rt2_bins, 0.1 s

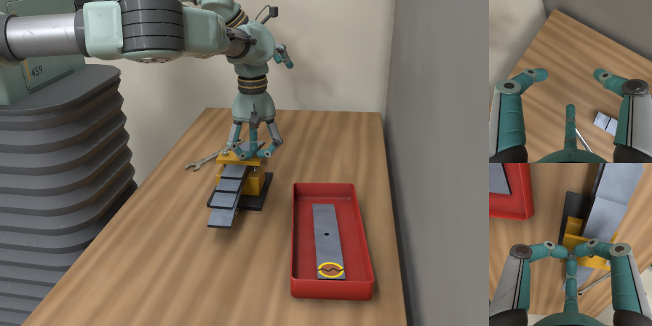R 501 89 930, 0 0 -100, -96 29 0, 13, tips 0 -14 132, 15 6 132, -11 8 132. L 498 418 1040, 57 25 -78, 75 -55 37, 80, tips 0 48 147, 41 -24 147, -41 -24 147. Base. Camera 698 -824 1368, -21 87 -44, 98 21 -4

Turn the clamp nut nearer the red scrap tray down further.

0 128 128 128 128 127 119 255 128 128 128 128 128 128 128 128 128 128 128 128 128 128 128 111 128 128 128 128 128 128 128 128 128 128 128 128
